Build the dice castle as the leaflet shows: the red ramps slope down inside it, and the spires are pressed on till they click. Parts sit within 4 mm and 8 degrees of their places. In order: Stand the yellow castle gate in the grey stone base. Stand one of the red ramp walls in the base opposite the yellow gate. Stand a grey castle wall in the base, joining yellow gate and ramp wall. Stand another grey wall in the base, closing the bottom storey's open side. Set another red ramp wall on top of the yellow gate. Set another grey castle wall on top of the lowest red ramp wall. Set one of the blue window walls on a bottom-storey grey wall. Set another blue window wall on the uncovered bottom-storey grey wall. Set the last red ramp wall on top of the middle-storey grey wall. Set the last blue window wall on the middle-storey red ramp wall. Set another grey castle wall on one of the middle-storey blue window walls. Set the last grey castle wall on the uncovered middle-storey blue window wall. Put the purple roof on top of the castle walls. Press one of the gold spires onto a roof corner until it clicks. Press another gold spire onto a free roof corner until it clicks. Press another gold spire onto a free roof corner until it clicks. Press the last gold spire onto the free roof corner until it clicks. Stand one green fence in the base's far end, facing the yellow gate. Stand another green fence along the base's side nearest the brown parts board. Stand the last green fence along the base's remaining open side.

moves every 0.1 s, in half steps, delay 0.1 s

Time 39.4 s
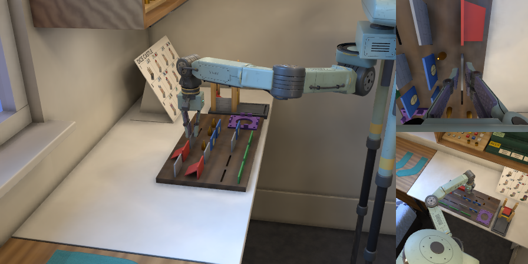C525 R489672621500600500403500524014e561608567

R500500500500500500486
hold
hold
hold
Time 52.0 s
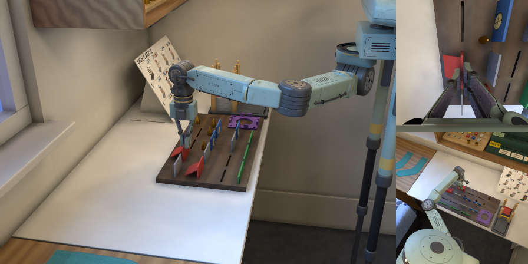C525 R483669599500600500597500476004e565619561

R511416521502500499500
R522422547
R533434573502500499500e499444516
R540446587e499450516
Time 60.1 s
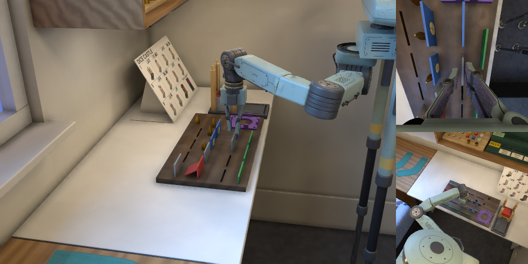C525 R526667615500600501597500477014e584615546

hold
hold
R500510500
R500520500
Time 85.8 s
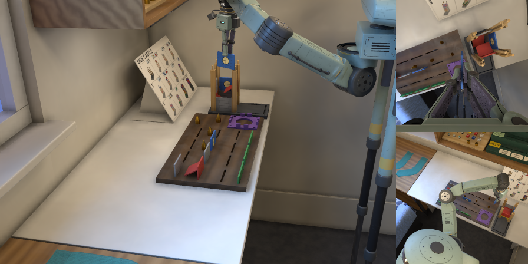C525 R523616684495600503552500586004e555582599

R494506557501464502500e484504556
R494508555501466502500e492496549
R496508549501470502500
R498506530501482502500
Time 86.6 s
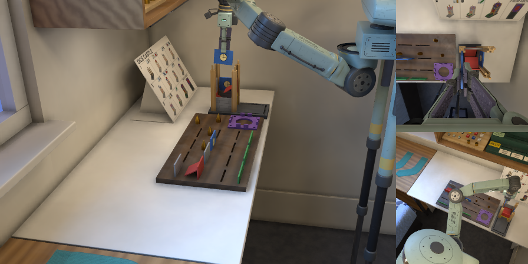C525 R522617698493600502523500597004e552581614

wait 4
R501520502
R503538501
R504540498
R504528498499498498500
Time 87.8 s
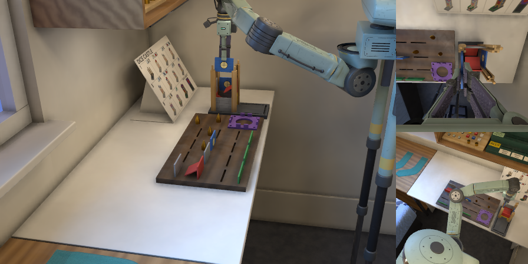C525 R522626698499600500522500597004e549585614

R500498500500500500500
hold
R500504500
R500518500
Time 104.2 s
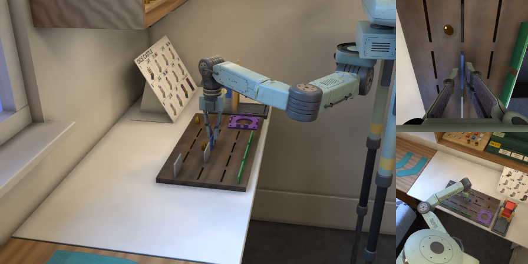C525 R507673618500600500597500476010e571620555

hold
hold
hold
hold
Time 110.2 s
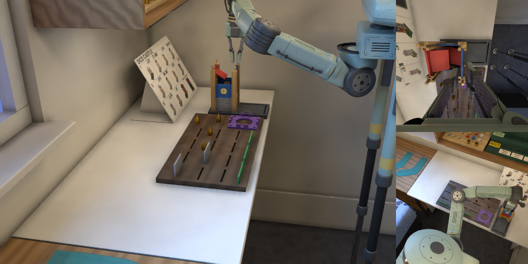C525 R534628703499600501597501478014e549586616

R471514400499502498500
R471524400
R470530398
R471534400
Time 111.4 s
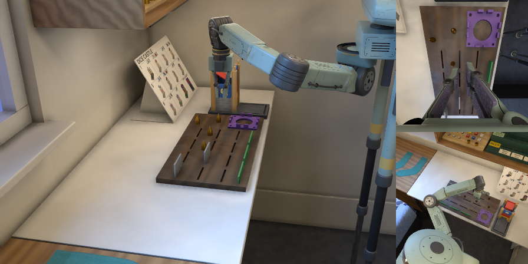C525 R516646642500600501597500477014e563602567

R473542404
R470540403498502501500
R471540405
R471542405
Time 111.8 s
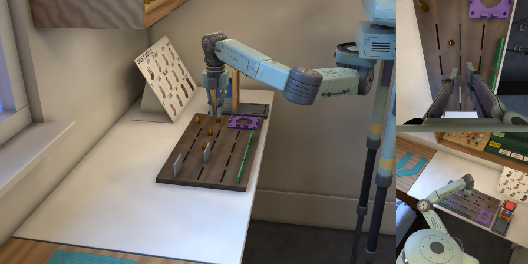C525 R510655622500600501597500476014e571609557

R472542406
R474540410
R479534423
R485524445
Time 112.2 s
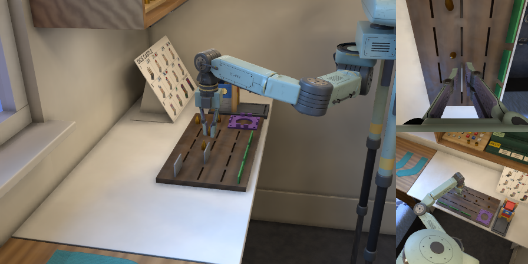C525 R504664602500600500597500476014e577615550

R491512469
R497504490
hold
hold
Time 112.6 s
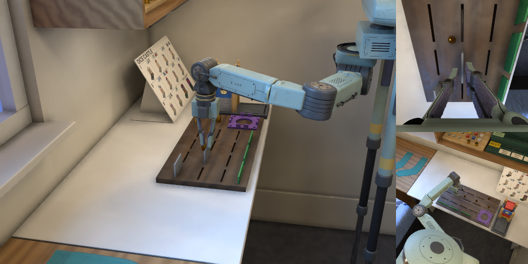C525 R501668594500600500597500476014e579617549

R501510502
R501520502
R501524502
R500520500
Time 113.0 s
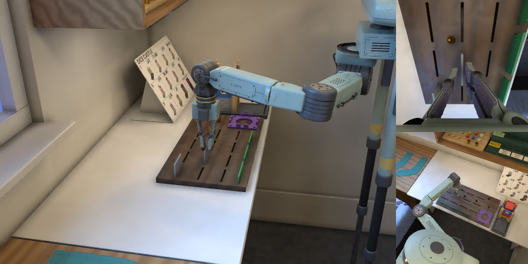C525 R502670594500600500597500476014e579618549

R500512500
hold
hold
R500500500500500500486
hold
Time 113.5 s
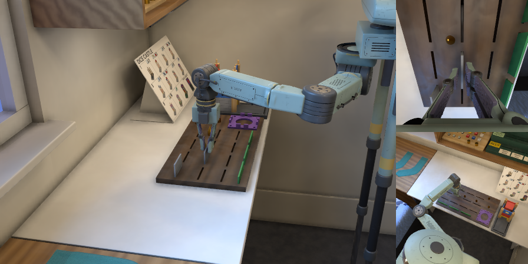C525 R502673594500600500597500476014e579619548

hold
hold
hold
hold
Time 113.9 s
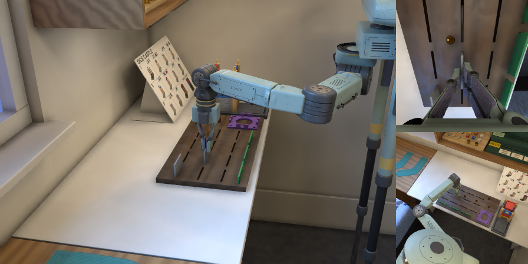C525 R502673594500600500597500476005e579619548

hold
hold
R500496500
R500476500
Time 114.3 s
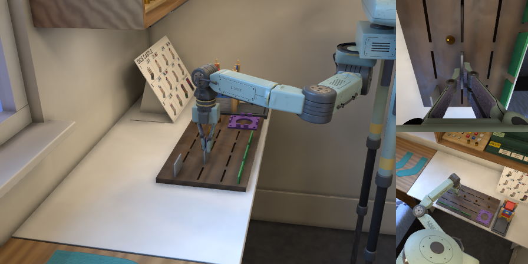C525 R502673594500600500597500476004e579619548

R499450503
R500426509498504501500
R504416521497508499500
R510422549497518499500e487442523
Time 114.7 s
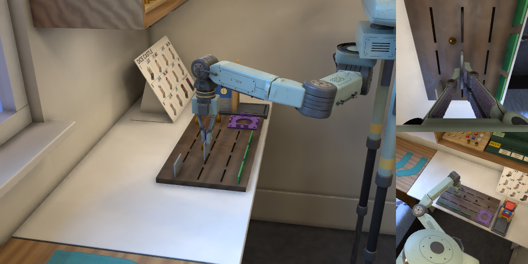C525 R502663595499600500597500475004e579614549

R515436578500528500500e483436529
R518450592498534501500e476452532
R519454598500536500500
R520458600500538500500
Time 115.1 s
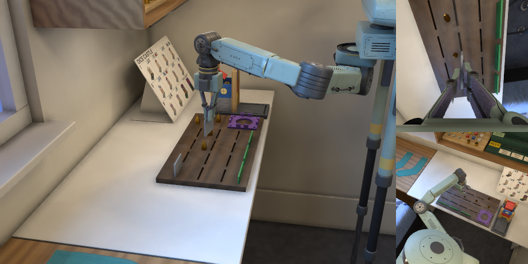C525 R505649609499600498591500458004e575602555

R520458600500538500500
R519458598500536500500
R519456598500536500500
R519452598500536500500
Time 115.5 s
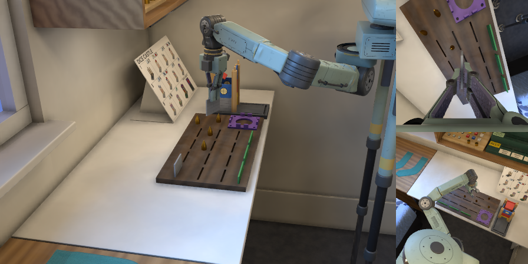C525 R509640631498600498575500434004e567597564

R519452598500536500500
R518450596499536503500
R519452594499536503500
R519452594501538502500
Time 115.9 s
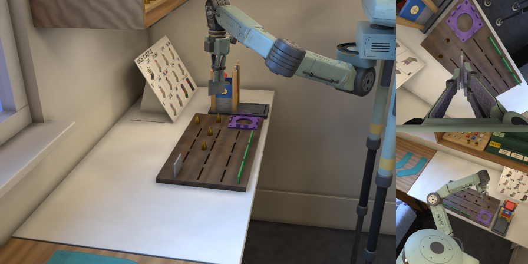C525 R513629651497600498555500417004e559592578

R517454595500538500500
R518460596500538500500
R520464600501538502500
R521472602501538502500
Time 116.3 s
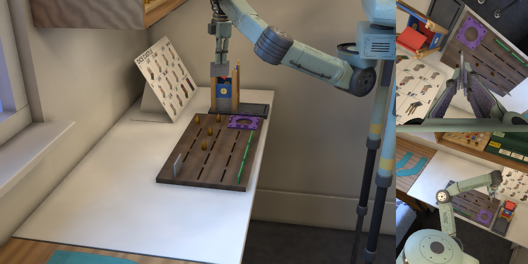C525 R517619672496600498530499405004e553587594

R520480604501536502500
R520492604501534502500
R522498608501532502500
R521504606502532504500
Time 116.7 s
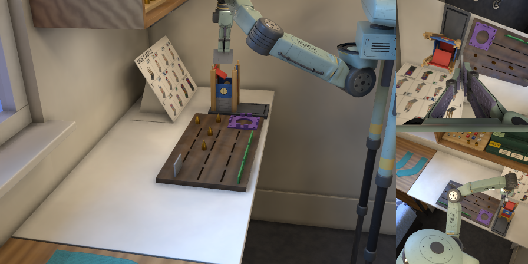C525 R522615694495600500503500400004e549585613

R522510604502532504500
R516512584501524502500
R511512562501516502500
R506508533501510502500
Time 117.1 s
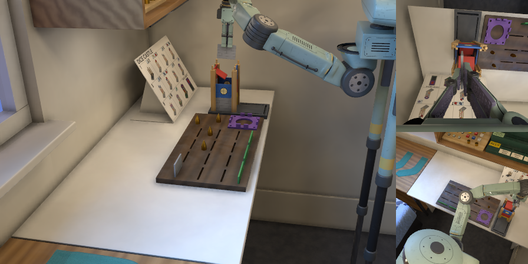C525 R527616715494600501481499402004e549586632

hold
hold
hold
R500518500
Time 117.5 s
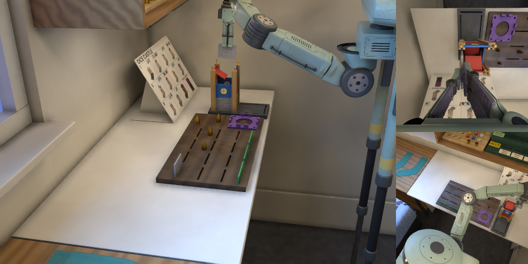C525 R527617719493600501477500403004e549587635

R502536499502500499500
R504538498
R505528497
R500518500498500492500
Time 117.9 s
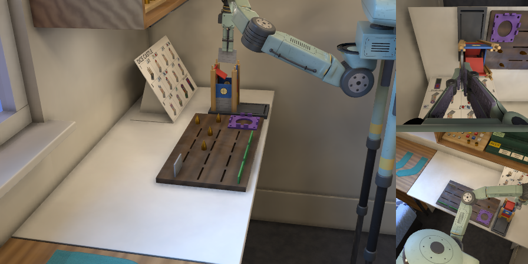C525 R528623719493600502477501403004e547590633

R494512501495500487500
R494508501496500488500
R498504501
hold
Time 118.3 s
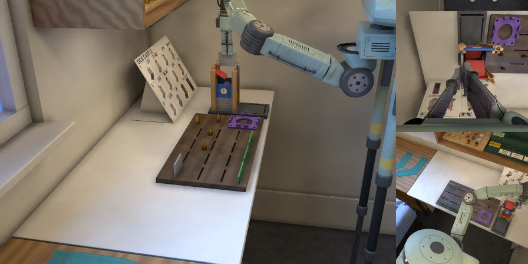C525 R527626720500600500477500403004e547592636

hold
R500524500
R500548500
R498562501
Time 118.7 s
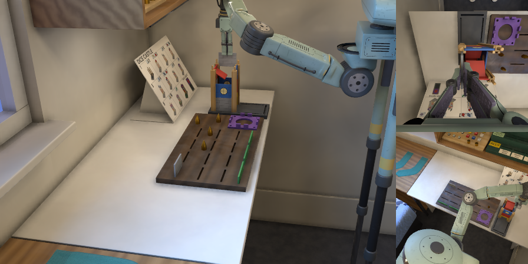C525 R527627720500600500477500403004e546593635

R498556501
R500534500
R502512499
hold
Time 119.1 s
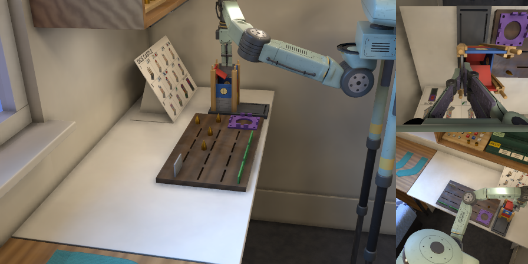C525 R527639720500600500477500403004e544598633

hold
R500498500500500500510
R500498500500500500508
hold
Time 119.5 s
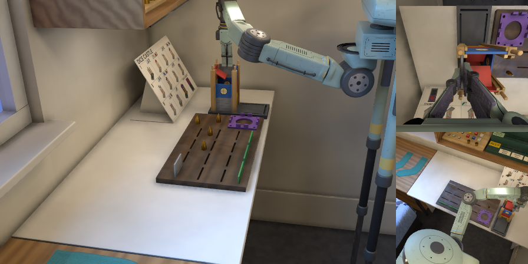C525 R527639720500600500477500403006e544598633

hold
R498496501
R500476500
R499456498
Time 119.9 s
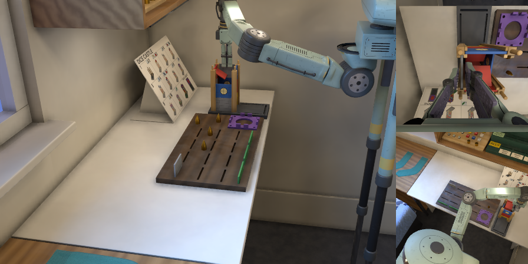C525 R527638720500600500477500403014e544598633

R495446487500496500500
R492450471500492500500
R481466440500484500500
R470486412500476500500
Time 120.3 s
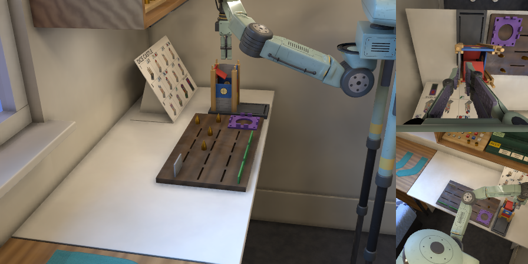C525 R526628717500600500480500402014e546593632

R466502398500470500500
R467510398500470500500
R467516398499470498500
R467520400499470498500e513504417
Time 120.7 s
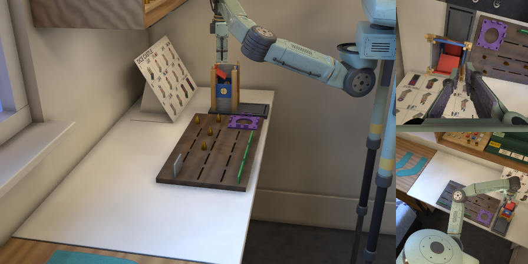C525 R519627697499600501500501400014e546593614

R467524400499470498500
R467526400498470501500
R468530402498470501500
R468532402500470500500
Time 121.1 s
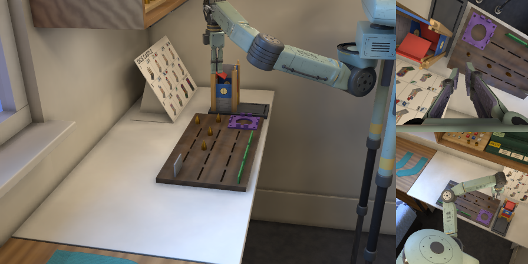C525 R512632675500600501522501402014e549595596

R468534402499470498500
R468534404499470498500
R466534403498468501500
R467534405498470501500
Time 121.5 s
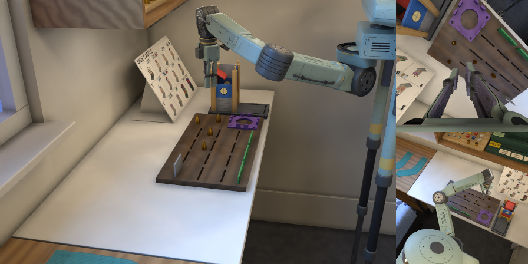C525 R505639654500600501543500410014e554599581

R468534402500470500500
R468534402500470500500
R468532404500470500500
R468534402498468501500
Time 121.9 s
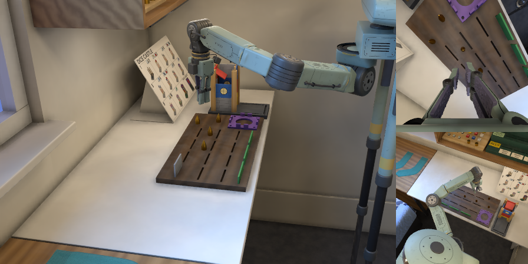C525 R498646634500600501562500422014e560603570

R467534400498468501500
R468534402500470500500
R468534402500470500500
R468534404498470501500
